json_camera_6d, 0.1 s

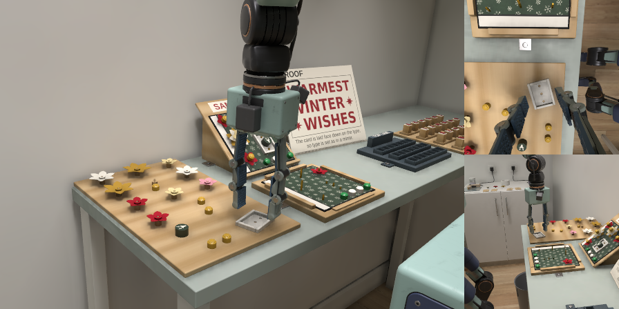R 40 74 725, -4 94 33, 83 22 -51, 54. Base. Camera 363, 4 -94 -34
{"arm": {"position": [0.040, 0.074, 0.725], "rotation": [0.557, -0.256, 0.790, 0.830, 0.217, -0.514], "gripper": 0.054}, "base": [0.000, 0.000, 0.000]}

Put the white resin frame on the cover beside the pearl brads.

{"arm": {"position": [0.040, 0.077, 0.727], "rotation": [0.557, -0.255, 0.790, 0.829, 0.217, -0.515], "gripper": 0.054}, "base": [0.000, 0.000, 0.000]}
